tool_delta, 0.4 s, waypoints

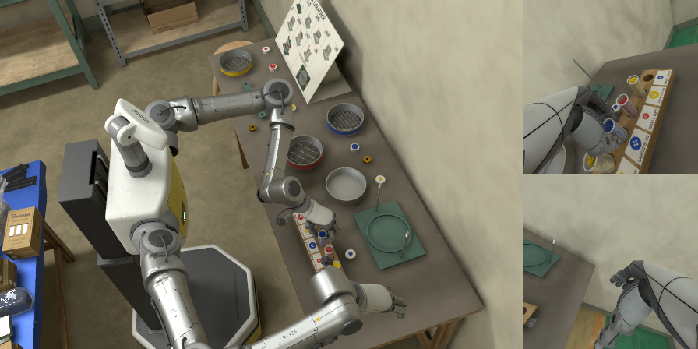R 146 1295 486, 0 100 0, 99 0 10, 104, tips 9 -10 133, 25 112 135, 7 113 135, -11 113 131. L 40 1518 820, 2 100 0, -95 2 30, 25, tips 15 -31 133, 26 -72 135, 7 -72 135, -11 -46 60. Base. Camera 1597, -8 81 58, 99 10 0

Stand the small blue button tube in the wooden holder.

R500500500500500500500 L494504459500500514517t499509500i500491500m500492500r500502508 B500500500
